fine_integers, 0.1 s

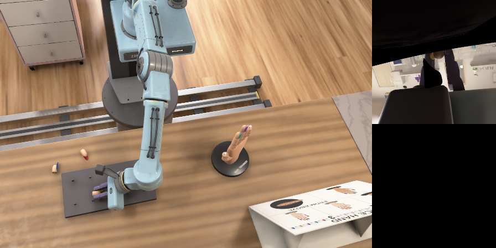R 742 -257 31, -9 -82 -56, 99 -12 1, 15. Base. Camera 1141 -174 1129, -46 20 -87, 23 97 10
74231,-25693,3095,17457,15447,-9146,1517,0,0,0

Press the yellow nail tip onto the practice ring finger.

73966,-24196,4610,17966,14757,-8520,0,-2,0,0
